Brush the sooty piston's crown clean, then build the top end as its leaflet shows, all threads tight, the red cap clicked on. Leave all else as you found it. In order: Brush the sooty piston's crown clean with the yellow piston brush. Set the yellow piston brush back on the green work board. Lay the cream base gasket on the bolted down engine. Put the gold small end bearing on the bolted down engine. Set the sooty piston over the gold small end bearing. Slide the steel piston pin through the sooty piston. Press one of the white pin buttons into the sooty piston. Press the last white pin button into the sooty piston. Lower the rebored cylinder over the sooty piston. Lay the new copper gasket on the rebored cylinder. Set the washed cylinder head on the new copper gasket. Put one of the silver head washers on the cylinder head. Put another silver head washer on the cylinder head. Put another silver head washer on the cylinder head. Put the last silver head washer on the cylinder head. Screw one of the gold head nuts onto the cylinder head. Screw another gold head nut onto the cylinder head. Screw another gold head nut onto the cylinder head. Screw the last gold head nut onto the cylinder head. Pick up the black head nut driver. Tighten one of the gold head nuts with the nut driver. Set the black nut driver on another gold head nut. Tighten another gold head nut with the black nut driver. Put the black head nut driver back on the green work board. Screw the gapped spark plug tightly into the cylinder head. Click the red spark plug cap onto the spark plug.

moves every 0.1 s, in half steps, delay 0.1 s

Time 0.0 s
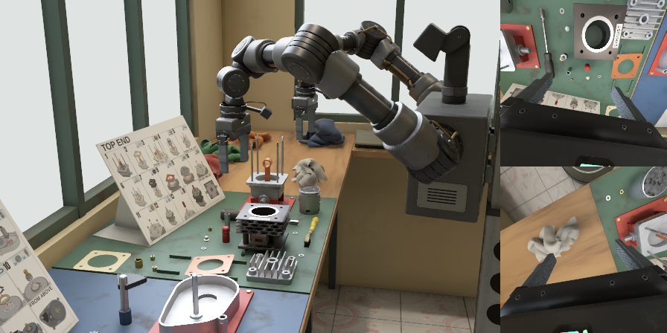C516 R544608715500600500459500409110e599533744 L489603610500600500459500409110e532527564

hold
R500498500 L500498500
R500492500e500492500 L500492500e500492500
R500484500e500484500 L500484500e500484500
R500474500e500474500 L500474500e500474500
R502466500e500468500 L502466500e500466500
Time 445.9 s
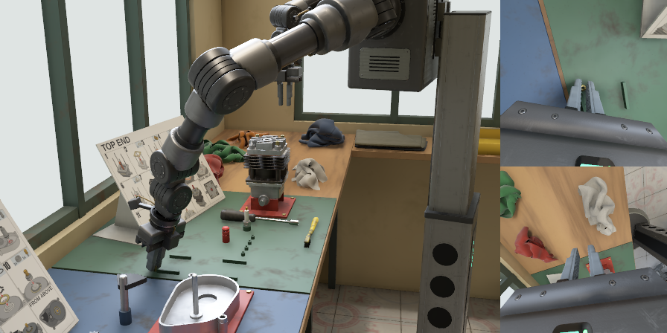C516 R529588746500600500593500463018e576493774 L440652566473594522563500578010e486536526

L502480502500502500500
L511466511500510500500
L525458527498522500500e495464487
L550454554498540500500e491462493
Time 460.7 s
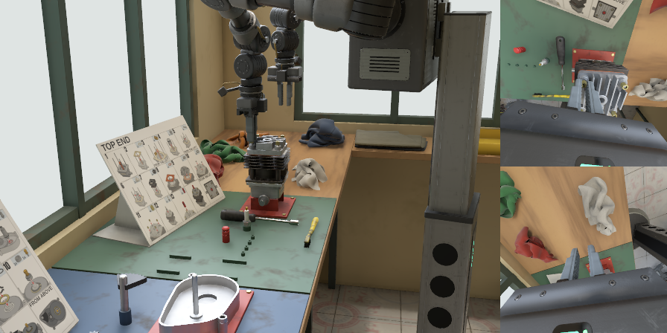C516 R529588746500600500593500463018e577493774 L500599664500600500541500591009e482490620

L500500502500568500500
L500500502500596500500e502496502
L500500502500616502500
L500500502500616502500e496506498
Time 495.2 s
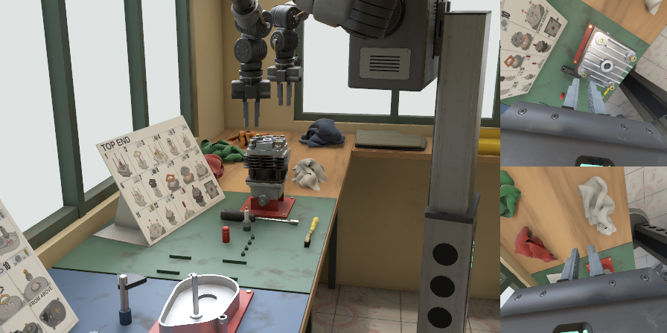C516 R527588745500600500594500465018e574493773 L500588663500600499600500500017e485479617

L497502494 B500500551
B500500553
R496498496 B500500544
B500500525
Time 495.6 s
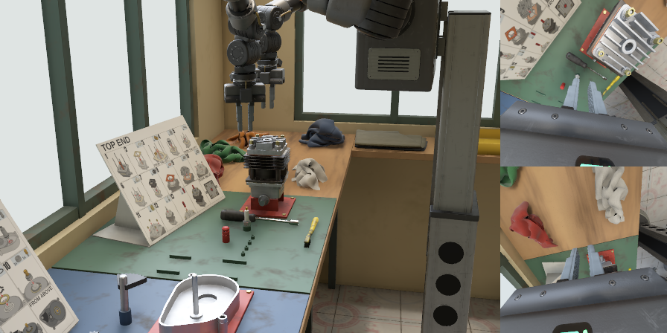C516 R512588734500600500597500477018e558493769 L495588648500600500599500513017e486479604

R505500505
R507500509 L505498509
L503498508
hold
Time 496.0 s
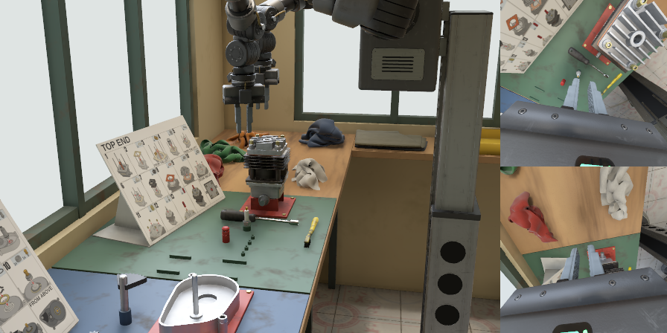C516 R510588732500600500598500480018e551493767 L495588646500600500599500515017e487479598

hold
hold
R500500498
hold
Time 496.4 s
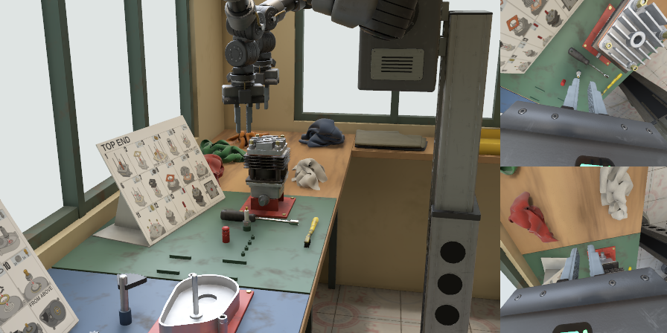C516 R509588731500600500598500480018e551493767 L495588645500600500599500515017e487479599

hold
hold
hold
L498506498500494500531
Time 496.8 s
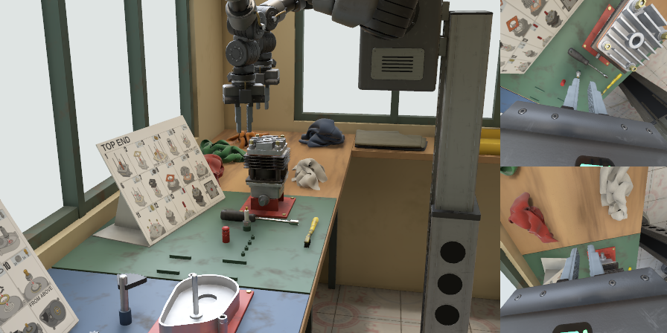C516 R509588732500600500598500480018e551493767 L495588646500600500599500515017e487479599

L498514498500488500500
L496528500500474500500
L492540499500462500500
L488556499500446500500
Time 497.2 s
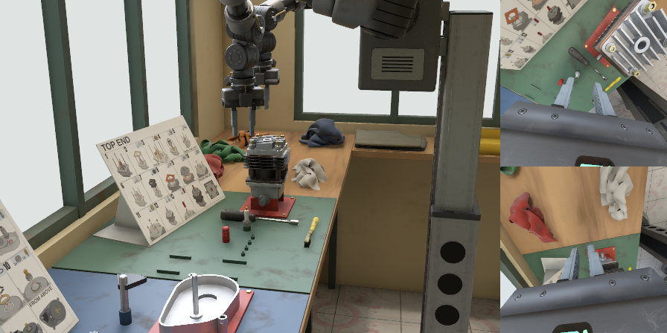C516 R509588732500600500598500480018e551493767 L494593646500600500596500530048e486484599

L484570496500434500500
L484580496500422500500
L482584496500418500500
L482586498502418502500
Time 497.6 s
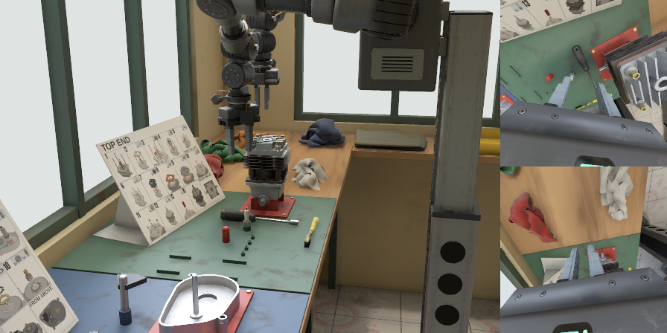C516 R509588731500600500598500480018e551493767 L491607645501600499572500570048e483498598

L484588498502420502500e498582500
L486592498502426502500e501596492
L488594499500438500500e505604489
L492590497500460500500e509596493
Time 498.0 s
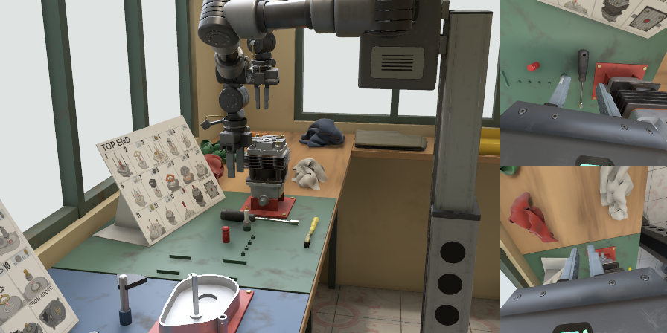C516 R509588732500600500598500480018e551493767 L489622645500600500535500594048e483510598

L496574500
L500552500
L502534500
L500516500
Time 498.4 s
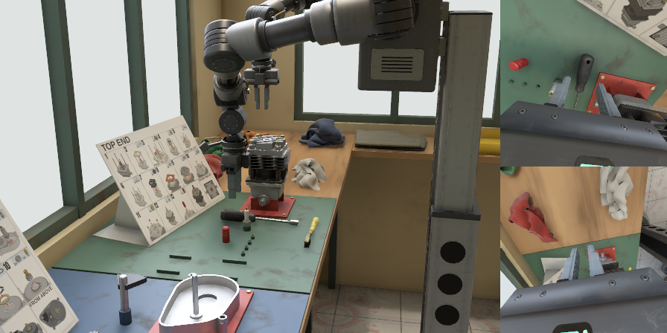C516 R509588731500600500598500480018e551493767 L488635645500600500523500597048e485525598

L500506500
hold
hold
L500508500
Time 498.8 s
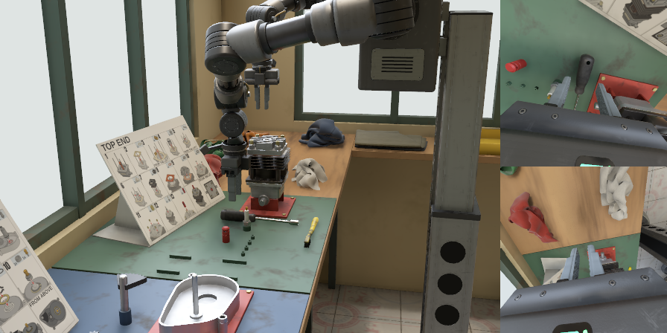C516 R509588731500600500598500480018e551493767 L488636645500600500524500597048e486527598

L502518500e505520495
L502534500e511540495
L500544498e513544495
L500548498500498500500
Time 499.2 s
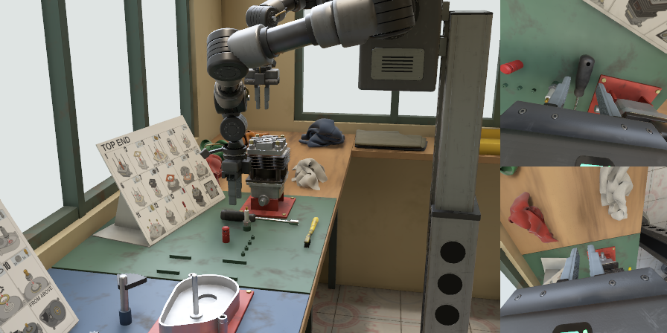C516 R509588732500600500598500480018e551493767 L488640645500600500523500597048e486530597

L500546498
L500542500
L502542500e518538504
L502534502e516536500
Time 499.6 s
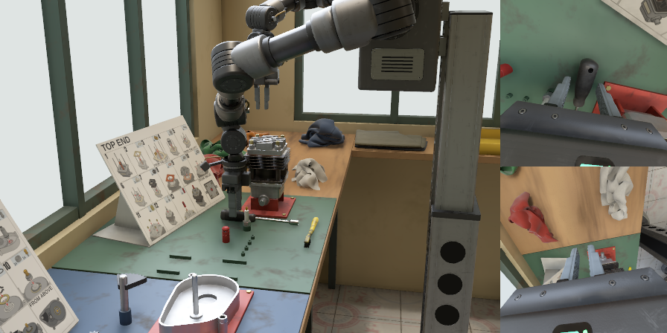C516 R509588731500600500598500480018e551493767 L488650645500600500523500597048e490539599

L502526500e512530497
L500514498e506518497
hold
hold
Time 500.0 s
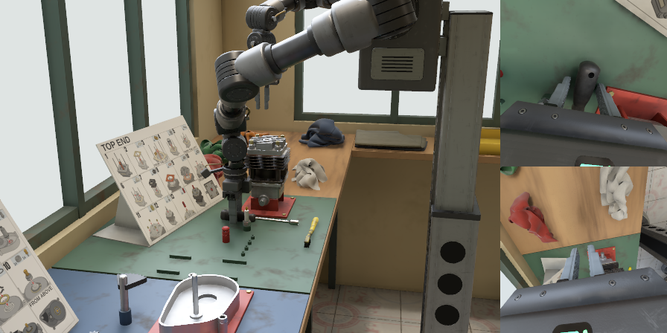C516 R509588731500600500598500480018e551493767 L488653645500600500523500597048e492544598

L500500500500500500460
L500500500500500500460
L500500500500500500460
L500500500500500500460
L500500500500500500490
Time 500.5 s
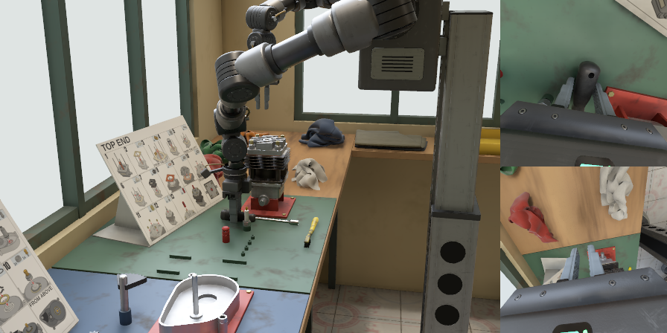C516 R509588731500600500598500480018e551493767 L488654645500600500523500597033e492544598

L500500500500500500490
L500500500500500500490
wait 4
R503498494500494500532 L500490500
R506496485500484500500 L500480500
R510490469500468500500 L500460500
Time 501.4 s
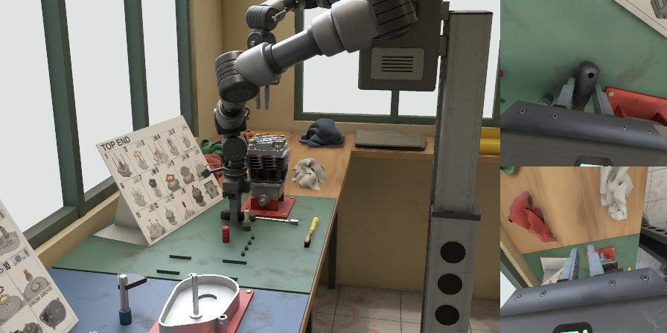C516 R510588731500600500598500482022e551493767 L488653645500600500523500597033e492543598

R514486453500454500500 L502440498
R518480436500436500500 L500414500
R523476424500424500500 L502400498500502500500
R526474416500414500500e466472466 L510390501508510499500
